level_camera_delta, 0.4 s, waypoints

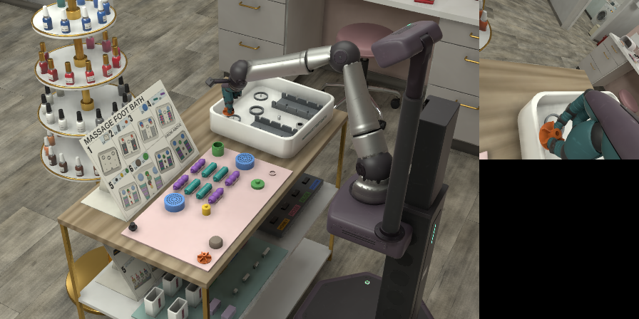R -38 1348 2114, 0 100 0, -27 0 96, 4, tips 15 33 124, 16 59 125, 7 45 63, -10 43 56, -22 42 51. Base. Camera 1474, 0 60 80, 100 0 0

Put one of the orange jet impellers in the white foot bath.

R515551566500499500496t502512496i501490497m500500500r500500500l500500500 B500500500
